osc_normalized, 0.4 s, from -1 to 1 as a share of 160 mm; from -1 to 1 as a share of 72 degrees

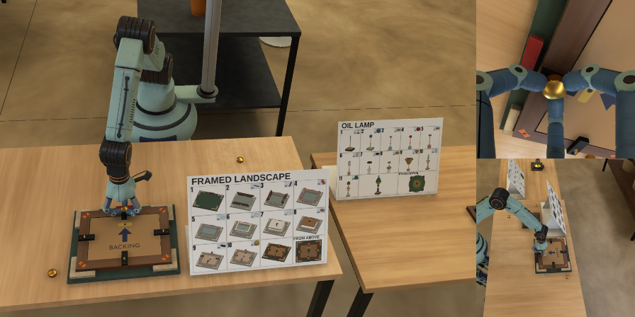R 483 -124 43, -1 1 -100, 99 -11 -1, 18, tips 0 -19 131, 15 8 132, -14 8 132. Base. Camera 1537 -32 1221, -72 18 -67, 17 98 8

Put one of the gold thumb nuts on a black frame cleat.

[-0.007, -0.005, -0.001, 0.000, 0.001, -0.691, 0.95, 0.000, 0.000, 0.000, 0.000, 0.000, 0.000, 0.000, 0.000, 0.000, 0.000, 0.000, 0.000]
